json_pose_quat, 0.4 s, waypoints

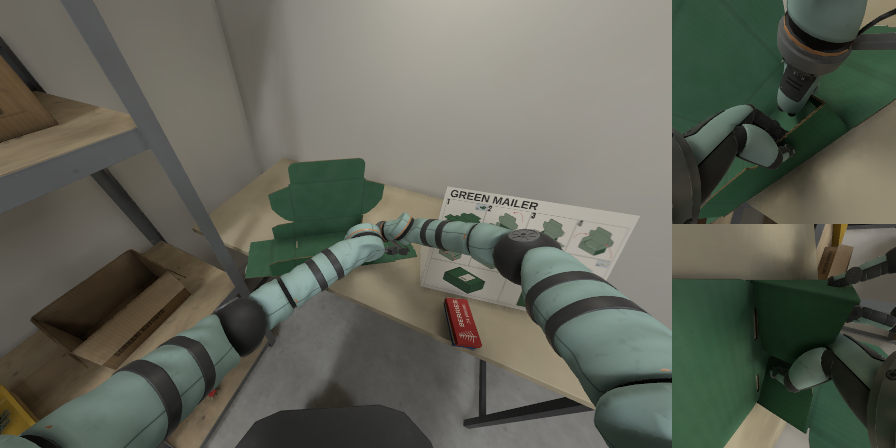R 652 -114 23, 74 8 -67, -23 97 -13, 0, tips 17 35 102, 18 45 105, 3 39 104. L 545 -77 57, 0 0 -100, -98 -22 0, 0, tips 12 -35 102, 18 -44 105, 3 -46 105. Base. Head -3 39. Camera 130 -5 612, 71 -4 -71, -5 -100 0
{"right": {"position": [0.652, -0.114, 0.023], "rotation": [0.407, -0.131, 0.904, -0.015], "gripper": 0.000, "thumb": [0.017, 0.035, 0.102], "index": [0.018, 0.045, 0.105], "middle": [0.003, 0.039, 0.104]}, "left": {"position": [0.545, -0.077, 0.057], "rotation": [0.002, -0.781, 0.625, 0.000], "gripper": 0.000, "thumb": [0.012, -0.035, 0.102], "index": [0.018, -0.044, 0.105], "middle": [0.003, -0.046, 0.105]}, "base": [0.000, 0.000, 0.000], "head": [-0.049, 0.679]}

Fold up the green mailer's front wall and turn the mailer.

{"right": {"position": [0.654, -0.106, 0.019], "rotation": [0.416, -0.220, 0.882, 0.027], "thumb": [0.018, 0.066, 0.082], "index": [0.015, 0.020, 0.091], "middle": [0.005, 0.029, 0.097]}, "left": {"position": [0.537, -0.092, 0.054], "rotation": [0.002, -0.841, 0.541, 0.000], "thumb": [0.019, -0.064, 0.084], "index": [0.015, -0.021, 0.091], "middle": [0.004, -0.033, 0.098]}}
